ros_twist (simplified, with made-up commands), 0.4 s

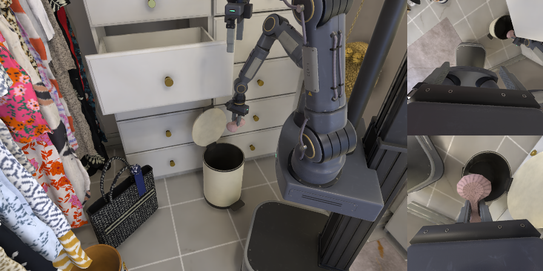R 421 -379 634, 3 8 -100, 94 -34 1, 18. L 373 -45 1196, 0 0 -100, 0 -100 0, 110. Camera 180 801 1493, 27 -74 -62, -94 -33 -2

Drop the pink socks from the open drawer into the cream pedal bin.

right_twist: {linear: {x: 0.041, y: 0.012, z: -0.234}, angular: {x: 0.01, y: -0.01, z: -0.11}}
right_gripper: {position: 0.014}
left_twist: {linear: {x: 0.000, y: 0.000, z: 0.000}, angular: {x: 0.00, y: 0.00, z: 0.00}}
left_gripper: {position: 0.110}
